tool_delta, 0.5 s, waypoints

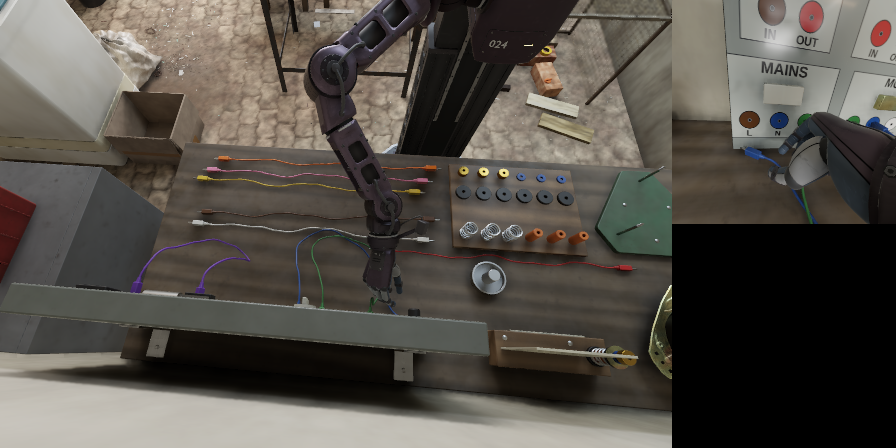R 111 694 101, 41 79 -46, -52 -22 -83, 10, tips 12 23 104, 12 56 106, 6 37 63, -9 33 56, -18 33 49. Base. Camera 739, -2 93 36, 100 3 0

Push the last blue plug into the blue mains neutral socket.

R499503509499500500501t500500500i500500500m500500500r500500500l500500500 B500500500
